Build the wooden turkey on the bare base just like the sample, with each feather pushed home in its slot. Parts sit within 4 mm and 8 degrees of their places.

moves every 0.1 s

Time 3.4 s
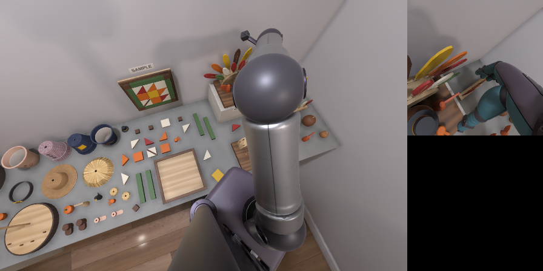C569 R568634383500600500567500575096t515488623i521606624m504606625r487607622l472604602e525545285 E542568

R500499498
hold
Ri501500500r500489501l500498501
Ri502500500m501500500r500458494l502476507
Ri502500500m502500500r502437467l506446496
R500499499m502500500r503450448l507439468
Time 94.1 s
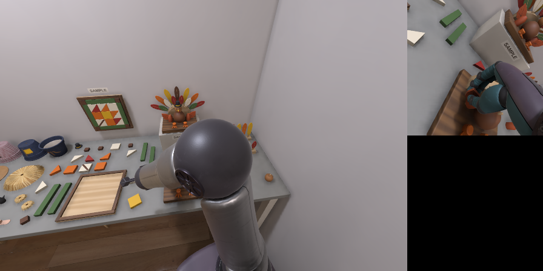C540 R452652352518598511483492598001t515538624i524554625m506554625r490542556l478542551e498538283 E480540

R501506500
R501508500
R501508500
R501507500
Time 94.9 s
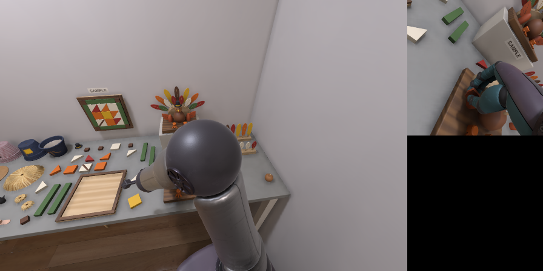C540 R451655352518598511483492598001t515538624i524554625m506554625r490542556l478542551e495539284 E480540

hold
Rt500508497i499496499m500496498
Rt500503499i500499499m500499499
Rt500499500i500501500m500501500
Rt500497500i500503500m500503500
R501499500t500495500i500505500m500505500
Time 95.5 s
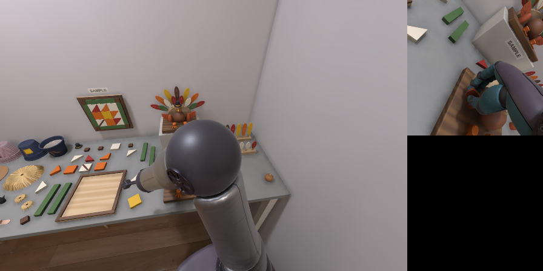C540 R452655352518598511483492598004t515537624i524556625m506556625r490542556l478542551e495539284 E480540

R501499500t500493500i500507500m500508500r500500503l500499504
Rt500496500m500506500r500499504l500499503
Rr500498507l501498506
Rl501499503
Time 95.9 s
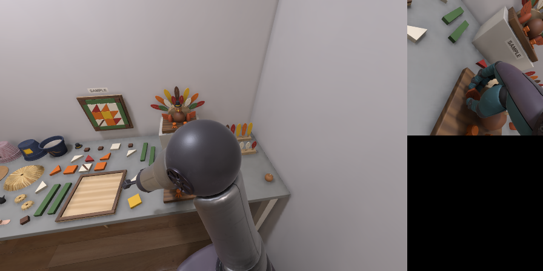C540 R452655352518598511483492598016t515531624i524562625m506563625r490541561l478540555e495539284 E480540

Rr500499505l500500503
Rr500500502l500500502
Rr500500502
hold
Rl501500501
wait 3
R502499500
hold
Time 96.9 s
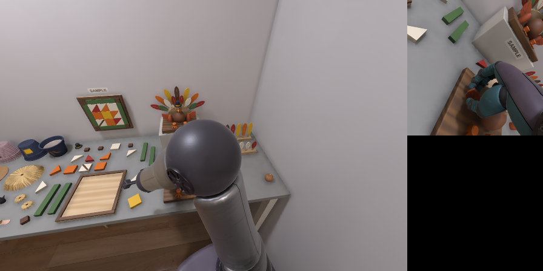C540 R452655353518598511483492598017t515531624i524563625m506563625r490540566l479539559e495539284 E480540

hold
R501490499
R502480500t500498500i500502500m500501500
R509467502500499500500
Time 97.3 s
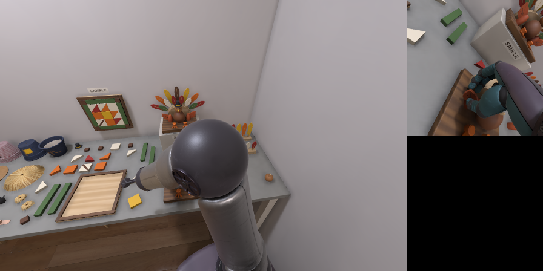C540 R452653352517598511483492598017t515531624i524563625m506563625r490540566l479539559e497538283 E480540

R519458505501498499500
R534454508501497498500
R546455512501497498500
R557461515501496497500
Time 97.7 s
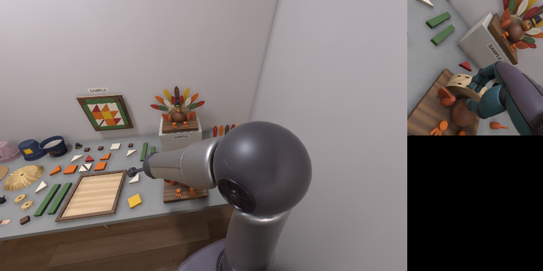C540 R462638356519597512480491598020t515529624i524565625m506564625r490540566l479539559e510535277 E480540

R563468517502496497500
R567478518502496496500
R570487518502496496500
R571494519501496496500
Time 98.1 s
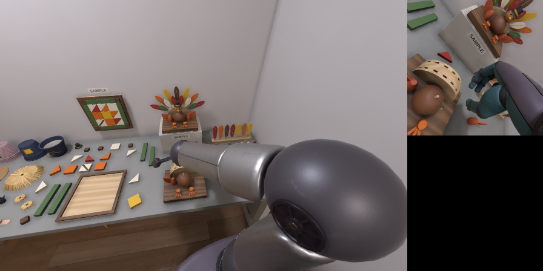C540 R483631362522596515475491596020t515529624i524565625m506564625r490540566l479539559e523534268 E480540

R571499519501496496500
R570505519502496496500
R569512519502496496500
R567523518502495496500
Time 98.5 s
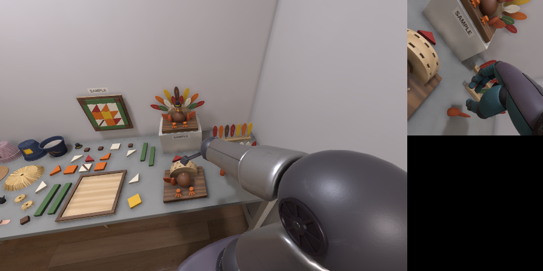C540 R503632368525595517471490595020t515529624i524565625m506564625r490540566l479539559e525534265 E480540

R561531516502496496500
R549532513501496497500e474500531
R535527509501497498500e471502530
R525522506501498498500e469503527
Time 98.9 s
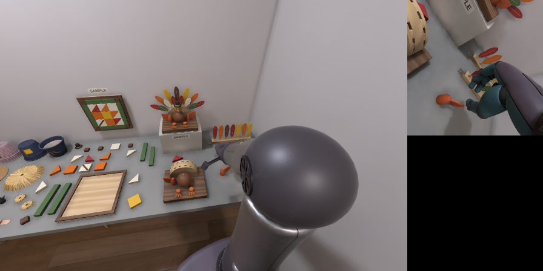C540 R520643373527594520466490594020t515529624i524565625m506564625r490540566l479539559e518534274 E480540

R521518505e470505526
R520518505501499498500
R516523504
R512525503
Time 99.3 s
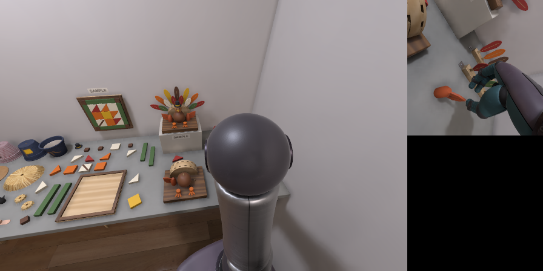C540 R526650374528594521465490593020t515529624i524565625m506564625r490540566l479539559e508536282 E480540

R507519501
hold
hold
hold
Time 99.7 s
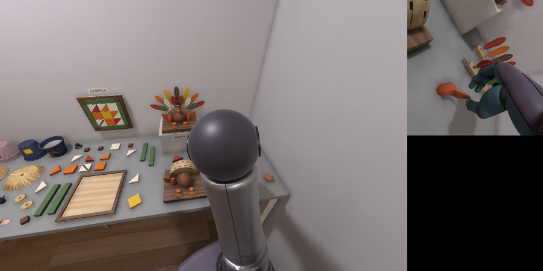C540 R527653374529594521465490593020t515529624i524565625m506564625r490540566l479539559e502538289 E480540

hold
R499507498
R498514497
R498521497
R499522498
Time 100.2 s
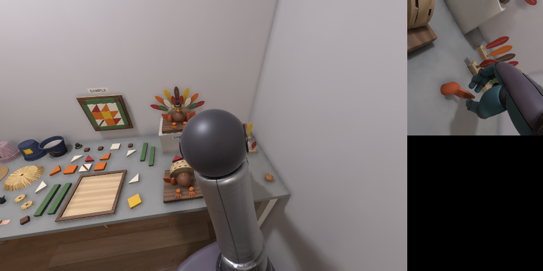C540 R526657374529594521464490593020t515529624i524565625m506564625r490540566l479539559e498540292 E480540

R500517498
hold
hold
hold
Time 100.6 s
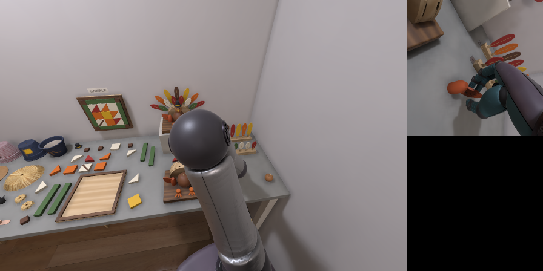C540 R526661373529594521465490593020t515529624i524565625m506564625r490540566l479539559e493543297 E480540

hold
Rt500504500i500496500m500496500
hold
Ri500496500m500496500
Rt500503500i500496500m500496500
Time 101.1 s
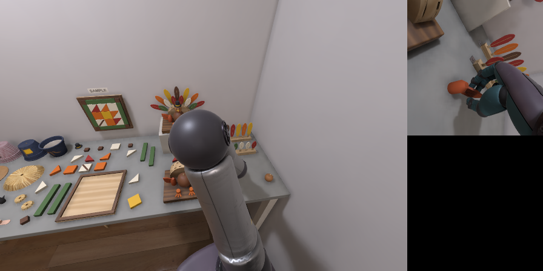C540 R526661373529594521465490593013t515533624i524561625m506560625r490540566l479539559e493543297 E480540

Rt500503500i500496500m500496500
Ri500495500m500496500
Rt500503500i500495500m500496500
Rt500503500i500495500m500496500
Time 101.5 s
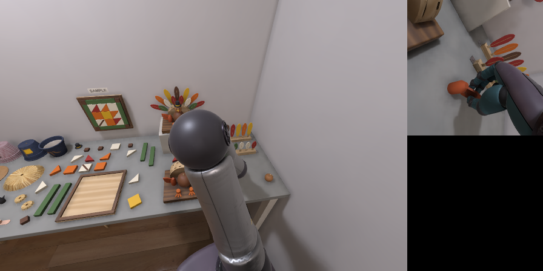C540 R526661373529594521465490593005t515536624i524555625m506555625r490540566l479539559e493543297 E480540

Rt500503500i500495500m500496500
Rt500502499i499499499m500500499
Rt501507497i499498498m500498498r500500498l500500499
Rt501512496i498496498m500496498r500500497l500500497
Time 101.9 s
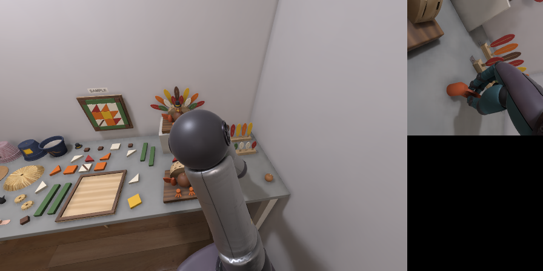C540 R526661373529594521465490593002t515537624i524554625m506554625r490540566l479539559e493543297 E480540

R501499500m499495498
R501494500t501509497i499494498r500500497l501501498
R501489500t501510497m499495498r500500497l501501498
R501482499l501501498
